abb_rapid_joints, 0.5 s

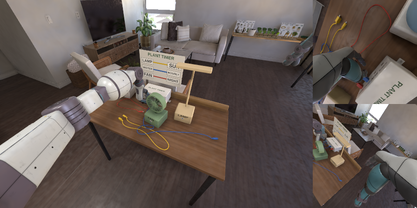R joints 87 79 -28 126 83 -96 41, 536 -397 514, 0 0 -100, 100 0 0, 119, tips 21 -14 152, 30 130 154, 6 130 155. L joints 88 21 -66 50 77 -78 161, 951 112 69, 48 -61 -63, 55 -35 76, 0, tips 23 -62 148, 30 -104 155, 9 -54 93. Torso joints 495. Base. Camera 190 6 669, 75 5 -66, 7 -100 0
T_ROB_R: MoveAbsJ [86.7,79.4,-28.2,126.2,83.1,-96.3,41.0], vmax, fine, tool0;
T_ROB_R: g_MoveTo 119.0;
T_ROB_R: Set_thumb [21.3,-13.6,151.9];
T_ROB_R: Set_index [29.9,129.6,153.6];
T_ROB_R: Set_middle [5.8,130.3,154.5];
T_ROB_L: MoveAbsJ [88.0,20.9,-66.2,50.4,77.3,-77.9,161.5], vmax, fine, tool0;
T_ROB_L: g_MoveTo 0.0;
T_ROB_L: Set_thumb [23.1,-62.4,147.6];
T_ROB_L: Set_index [29.6,-103.6,154.7];
T_ROB_L: Set_middle [8.6,-54.4,92.9];
Set_torso [494.8];
Set_base [0.0,0.0,0.0];

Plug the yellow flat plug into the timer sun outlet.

T_ROB_R: MoveAbsJ [86.8,79.3,-28.2,126.2,83.0,-96.4,41.0], vmax, fine, tool0;
T_ROB_R: Set_thumb [21.2,-13.5,151.9];
T_ROB_R: Set_index [30.0,129.5,153.6];
T_ROB_L: MoveAbsJ [89.8,25.3,-70.8,56.4,75.4,-79.3,145.9], vmax, fine, tool0;
T_ROB_L: Set_thumb [22.8,-62.1,148.1];
T_ROB_L: Set_index [29.6,-103.7,154.7];
T_ROB_L: Set_middle [8.6,-54.3,93.3];
Set_base [0.1,0.0,0.0];
